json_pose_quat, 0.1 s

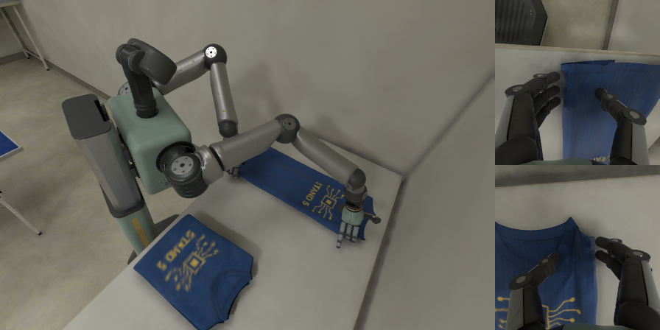R 606 -584 37, 15 -27 -95, -92 -40 -4, 55, tips 0 -37 145, 23 36 147, 0 36 147, -23 100 131. L 391 -56 34, 24 9 -97, 90 35 26, 55, tips 0 37 145, 23 -35 147, 0 -36 146, -23 -35 147. Base. Camera -84 -709 942, 43 53 -74, 82 -56 7
{"right": {"position": [0.606, -0.584, 0.037], "rotation": [0.070, 0.824, -0.545, 0.140], "gripper": 0.055, "thumb": [0.000, -0.037, 0.145], "index": [0.023, 0.036, 0.147], "middle": [0.000, 0.036, 0.147], "ring": [-0.023, 0.100, 0.131]}, "left": {"position": [0.391, -0.056, 0.034], "rotation": [0.075, 0.559, 0.819, 0.109], "gripper": 0.055, "thumb": [0.000, 0.037, 0.145], "index": [0.023, -0.035, 0.147], "middle": [0.000, -0.036, 0.146], "ring": [-0.023, -0.035, 0.147]}, "base": [0.000, 0.000, 0.000]}

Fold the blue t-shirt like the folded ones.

{"right": {"position": [0.604, -0.584, 0.038], "gripper": 0.056, "thumb": [0.000, -0.038, 0.145], "middle": [0.000, 0.037, 0.147], "ring": [-0.023, 0.103, 0.129]}, "left": {"position": [0.390, -0.056, 0.036], "gripper": 0.056, "thumb": [0.000, 0.038, 0.145], "index": [0.023, -0.036, 0.147], "middle": [0.000, -0.035, 0.146]}}
